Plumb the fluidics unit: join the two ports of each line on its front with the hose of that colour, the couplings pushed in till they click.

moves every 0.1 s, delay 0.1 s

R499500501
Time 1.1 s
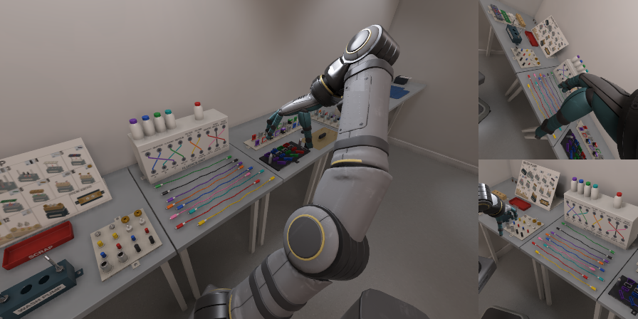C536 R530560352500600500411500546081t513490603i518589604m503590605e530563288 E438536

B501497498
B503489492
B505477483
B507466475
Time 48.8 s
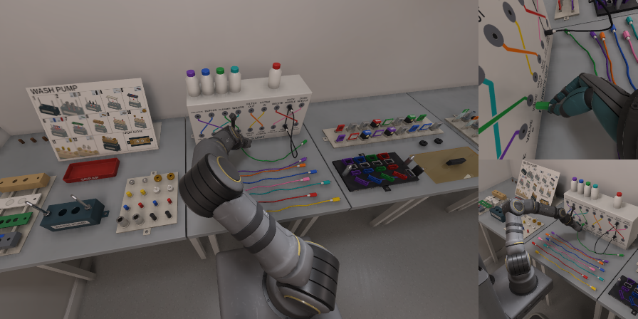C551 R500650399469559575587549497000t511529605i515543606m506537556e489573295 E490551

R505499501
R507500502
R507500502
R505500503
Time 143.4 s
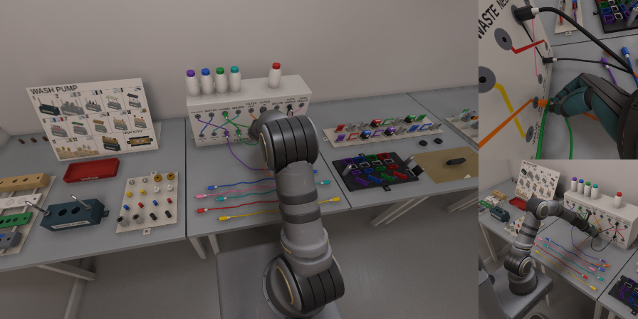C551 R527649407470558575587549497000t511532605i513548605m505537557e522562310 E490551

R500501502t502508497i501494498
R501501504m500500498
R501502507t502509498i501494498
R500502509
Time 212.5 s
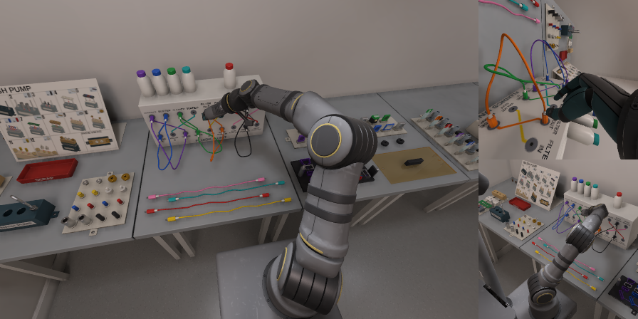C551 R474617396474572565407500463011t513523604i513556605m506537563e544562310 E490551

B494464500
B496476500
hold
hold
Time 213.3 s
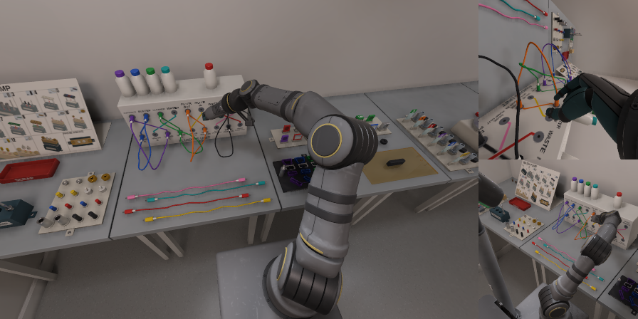C551 R474617395475572565407500463011t513523604i513556605m506537563e545561310 E490551

hold
R502502497500503500500
R503504493500507500500
R506509485500513500500
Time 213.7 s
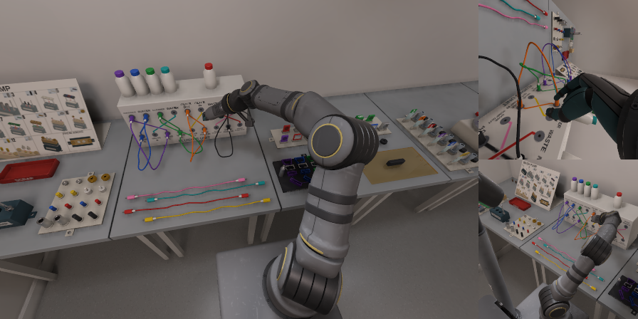C551 R475617395476572565406500465011t513523604i513556605m506537563e545561309 E490551

R508514478500519499500
R512519471500526499500
R514523467500530499500
R516525464499533498500
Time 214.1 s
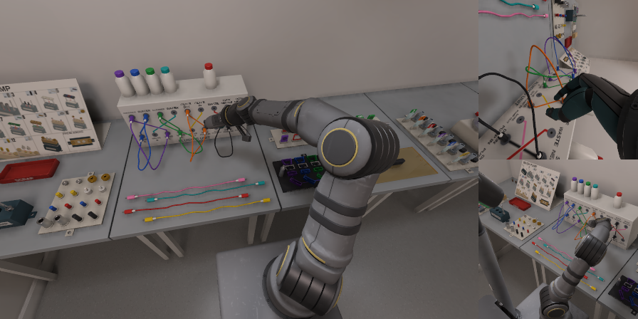C551 R478622388492572569401500488011t513523604i513556605m506537563e545556301 E490551

R517526464499534498500
R516526464499534498500
R516526464499534498500e489493487
R516525465499534498500e484495493
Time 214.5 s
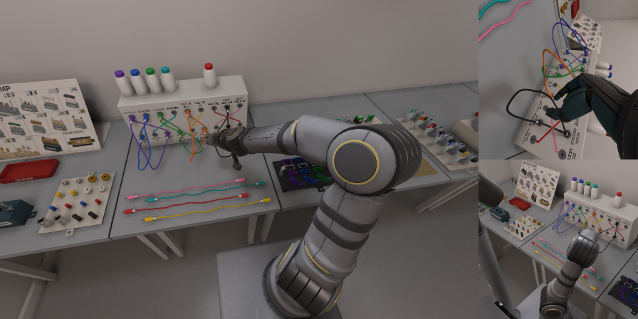C551 R484631375521572566404502528011t513523604i513556605m506537563e545551293 E490551

R517525466499534498500e485499501
R516526468499534499500e487504514
R514527472499534499500e489511527
R511528479499534499500e487520541
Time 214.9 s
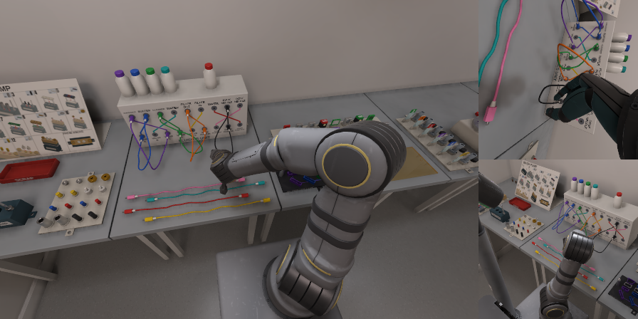C551 R490640363546573551423504564011t513523604i513556605m506537563e540550292 E490551

R508530486498534498500
R505531493498532498500
R503530498498529499500
R502526500499522499500
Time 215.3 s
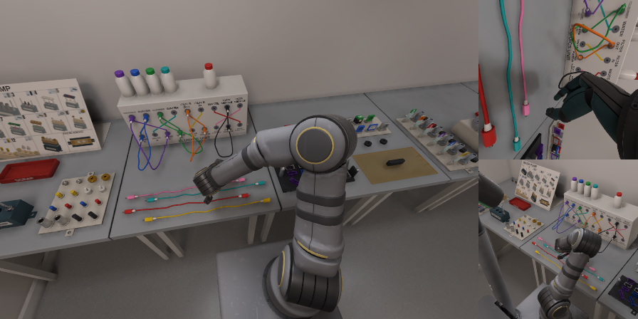C551 R493651357563573528454506588011t513523604i513556605m506537563e535558307 E490551

R503521502500516499500
R504515502500509499500
R505510502
R504505501
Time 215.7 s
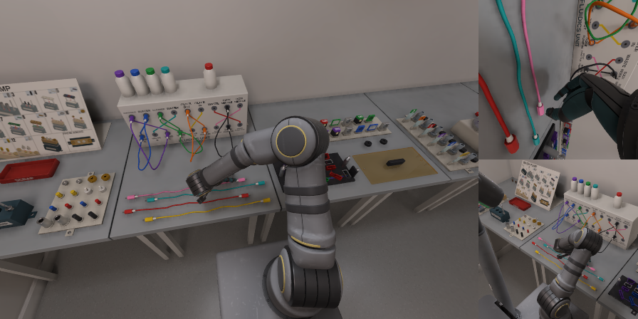C551 R494658357568572515471507595011t513523604i513556605m506537563e530566316 E490551

R503503501
hold
hold
hold
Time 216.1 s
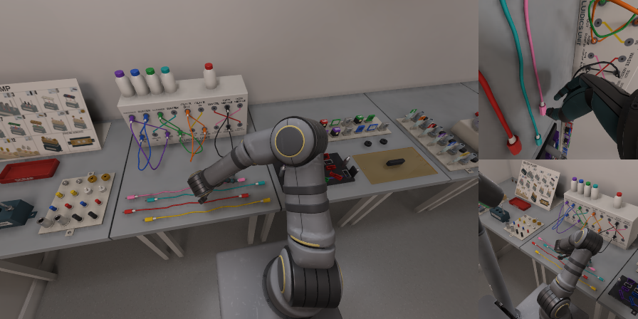C551 R495659357568572515471507595011t513523604i513556605m506537563e529567316 E490551

R502502500
R503505500
R505510501
R506513501
R506514501500501501500
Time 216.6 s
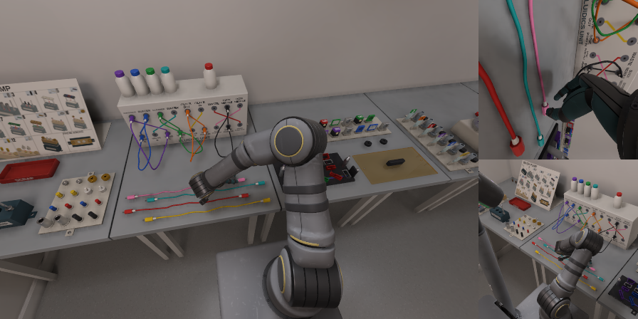C551 R496661358568572515471507595011t513523604i513556605m506537563e529568317 E490551

R505513501
R503510501
R502506501500500500500e501506505
hold
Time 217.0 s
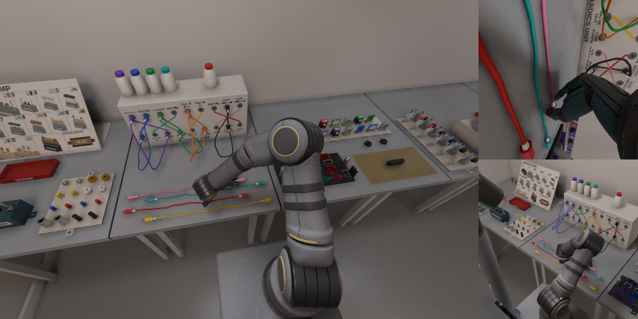C551 R498666358567572515472507596011t513523604i513556605m506537563e529570319 E490551

Ri500500501
hold
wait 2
Rt500503500i500497500
Rt500505500i501495500
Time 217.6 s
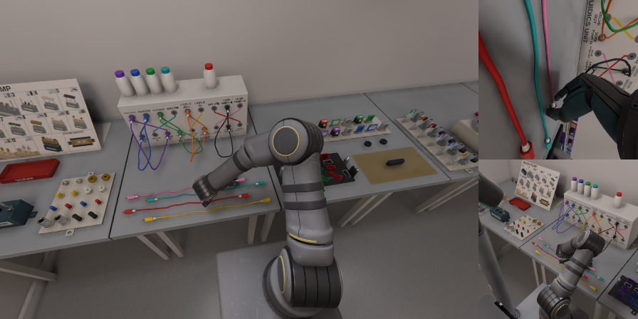C551 R497666358567572515472506596010t513523604i512555605m506537563e529571320 E490551

Ri501494500
Rt500505500i501493500
Rt500504500i501492499
Rt500504500i501491499
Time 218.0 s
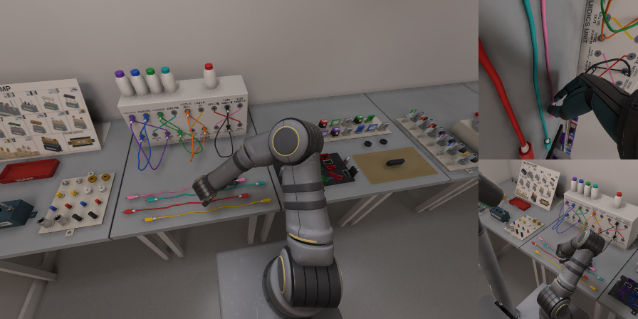C551 R497665358567572515472506596004t513528605i513552606m506537563e529571320 E490551

Rt500504500i501491499
Rt500505500i501492499
Rt500505500i501495499
Rt500504499i501492498m500500499
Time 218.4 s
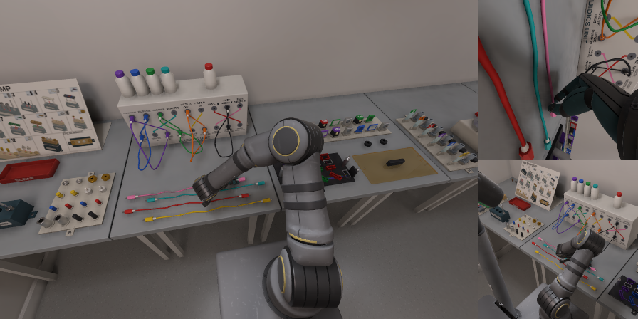C551 R497666358567572515472506596000t513531605i513548607m506537563e529571320 E490551

R501502499t501509497i502486496m500500497
Rt501510497
Rm500500497
Rt501509497m500500497
hold
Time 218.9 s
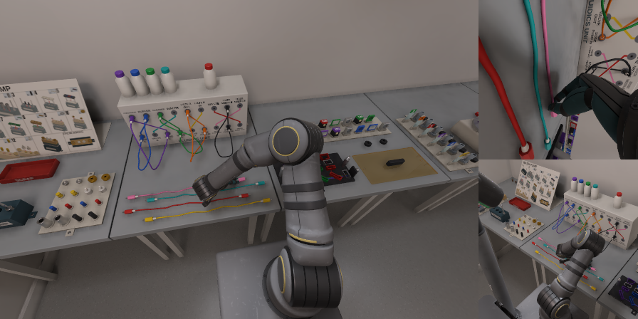C551 R497666358567572515472506596000t513532605i513547606m506537559e529571320 E490551

hold
R501499499m500500497
R500496499
R499488499500498499500
R497480499501496498500t501507498i502490497
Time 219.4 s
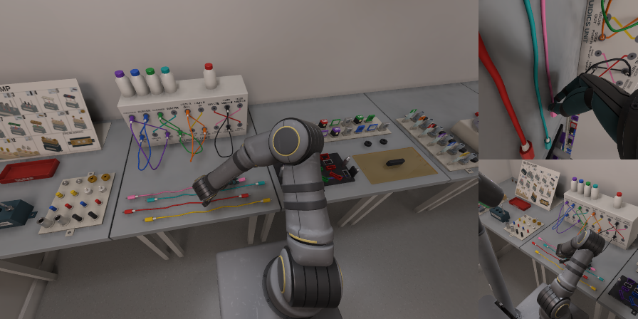C551 R497665358567572515472507596000t513532605i513546606m506537556e529571319 E490551

R496472498503493497500t500507498m500500501
R495467496505489496500
R495462495507485494500i501491497
R495460494508482493500m500500501e506473469
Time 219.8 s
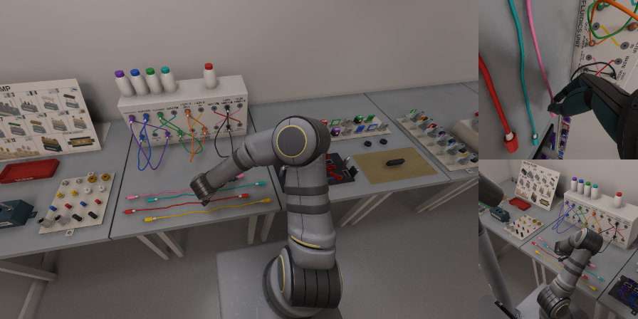C551 R496657357568570522465505594000t513531605i514545606m506537556e530565314 E490551

R496458495509481493500
R497457495509480494500
R497456496509480495500
R496457497509479495500
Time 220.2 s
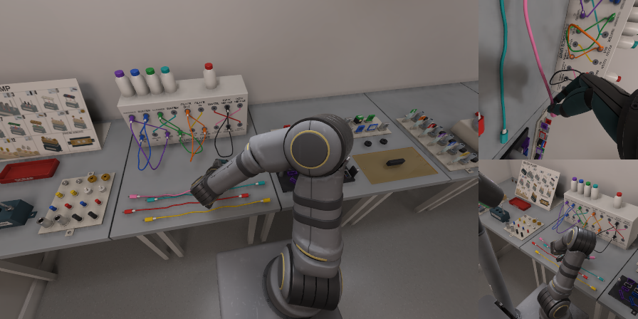C551 R494642356566561544445499584000t513529606i514544606m506537556e532555302 E490551

R495463503507479496500
R495472509505478496500
R494484520503478496500
R493495530501478496500
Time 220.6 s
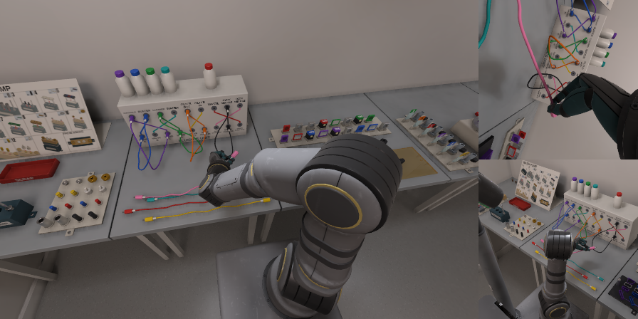C551 R492629357554553565425495566000t513529606i514544606m506537557e530546277 E490551

R490503539499478496500e524505539
R490507544498478496500e533511552
R489509545497478496500
R490509545495478495500t501510497i502492497
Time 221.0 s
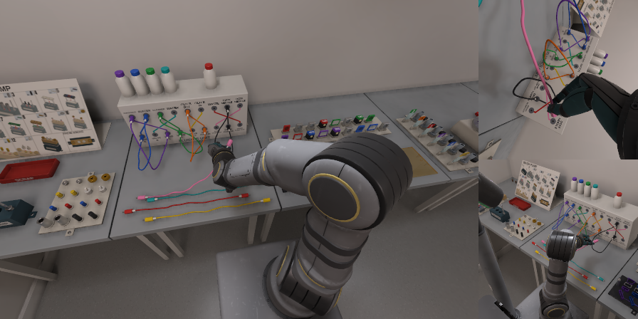C551 R488628369538551577411500545000t513529606i514544606m506537557e535547284 E490551

R490509544493479494500t501511497i502491497
R491509543492479493500m500500499
R491510541492480492500t501512497i501490497
R492511538491481490500m500500498
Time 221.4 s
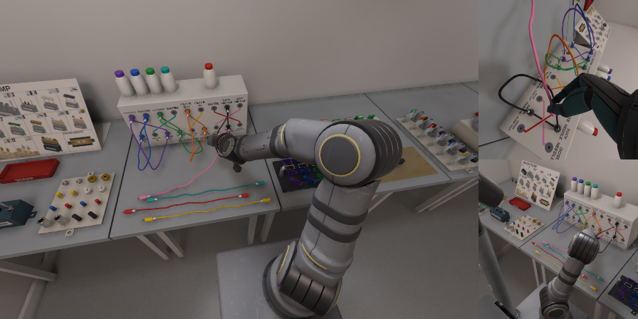C551 R484631384522555581403509521000t513529606i515544606m506537556e543553298 E490551

R492513533491482489500
R493515527491482488500
R495518521491483487500
R497520516491485485500t501509497i501492497
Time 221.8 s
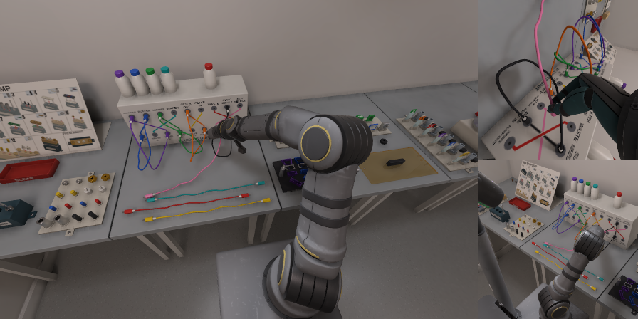C551 R480636396512561578403522497000t513530606i514545606m506537555e538558307 E490551

R498522513491486484500t501508497m500500501
R498522512492487484500
R499520512493488485500m500500502
R499517512495490487500
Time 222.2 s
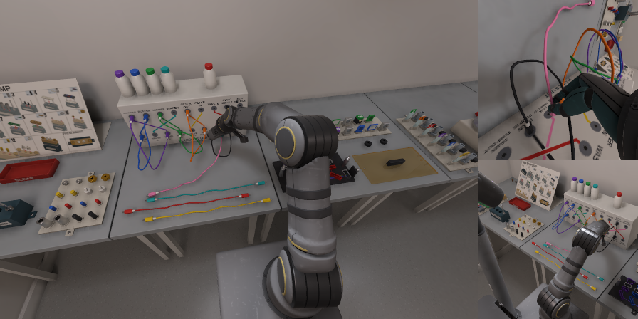C551 R479644401510567574410538477000t513530605i514545606m506537555e529564313 E490551

R499512511497493490500
R499508509499496494500
R499504507500498497500
R499502504
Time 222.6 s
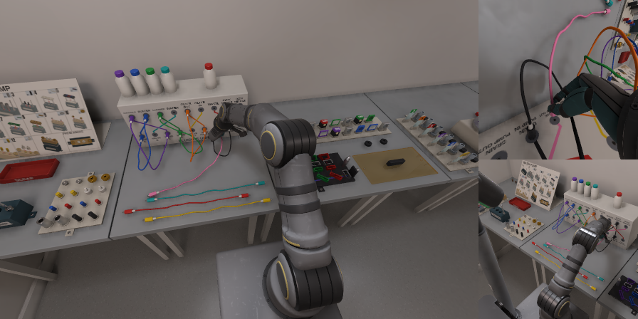C551 R479649405511569572419548467000t513530605i514545606m506537556e524570318 E490551

hold
hold
hold
R499498502
R497496504
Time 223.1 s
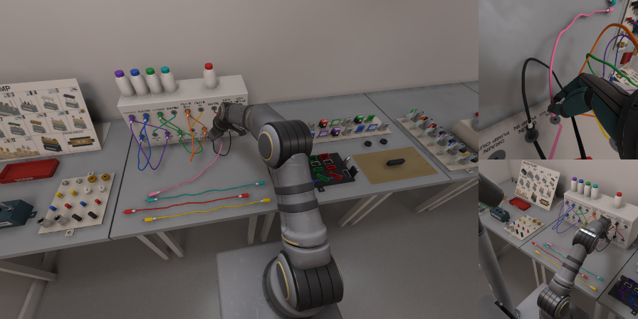C551 R478649406512569572420549466000t513530605i514545606m506537556e523571318 E490551

R497496505
R498498506
R500499505
R500499505
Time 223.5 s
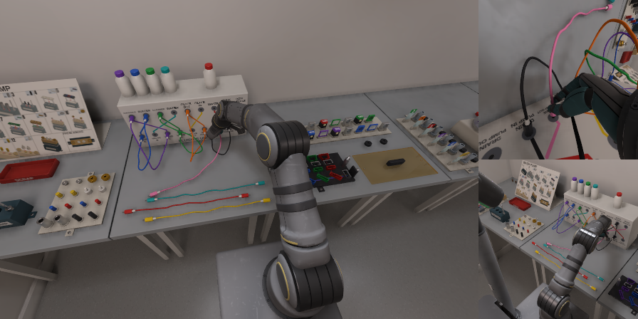C551 R477648408512569572420549466000t513530605i514545606m506537556e522572319 E490551

R500499505
R500499505
R500500504
hold
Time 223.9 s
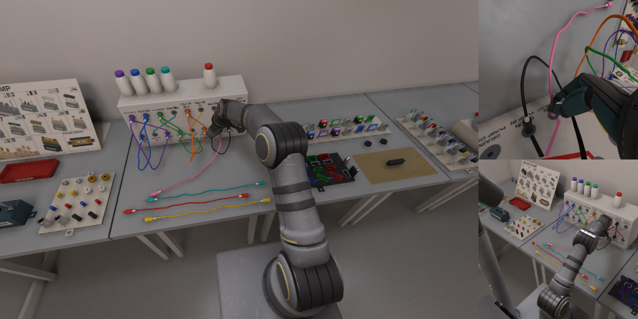C551 R477648409512569572420549466000t513530605i515545606m506537556e522574320 E490551

hold
Rt500509498i501491497
Rt500510498i501490497
Rt500511497i501489496m500500499
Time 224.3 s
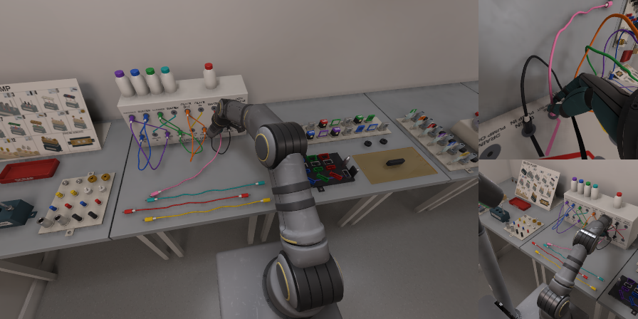C551 R477648409512569572420549466000t513530605i515545606m506537556e522574320 E490551

R499501502
R497502503m500500498
R496503504
R495503504
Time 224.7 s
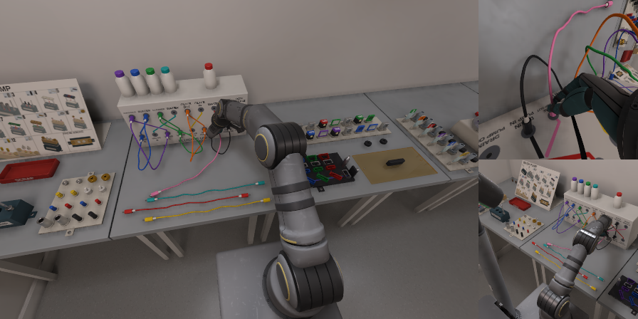C551 R476649409512569572420549466000t514530605i514545606m506537555e521574321 E490551

R495503504
R496503505
R497502506
R499501508
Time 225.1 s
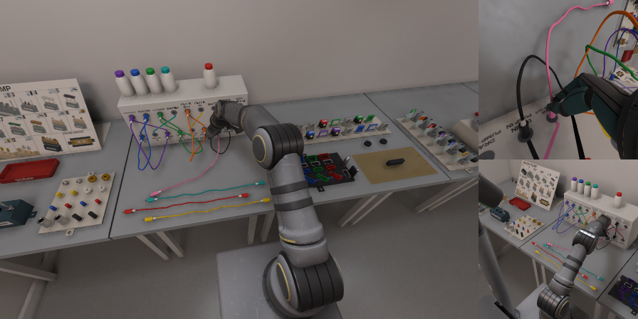C551 R475650410512569571420549466000t516531605i514545606m506537554e520575321 E490551

R499500509
R500499510
hold
hold
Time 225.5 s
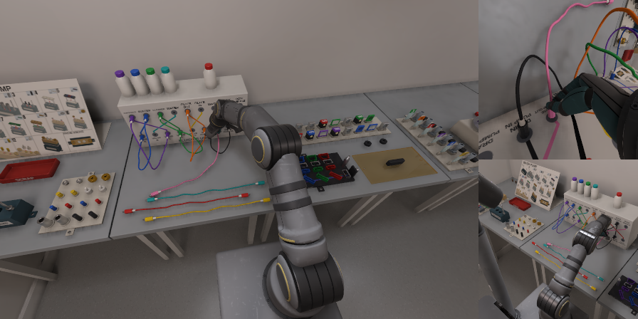C551 R475650411512569571420549466000t519532605i514545606m506537554e520577322 E490551

hold
R501499509
R501498510
R501498513
R501498513
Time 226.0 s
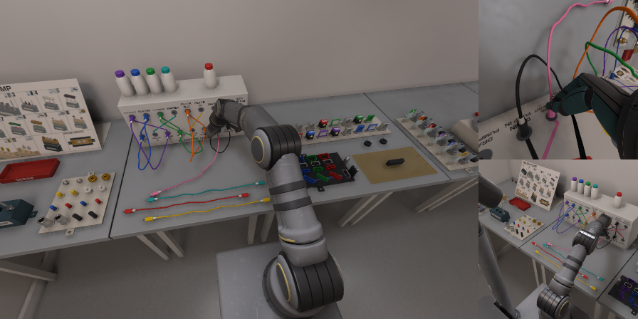C551 R475649411512569571420549466000t518532605i514545606m506537554e520577323 E490551

R501498514
R501498515501500500500
R501499512
R501501508
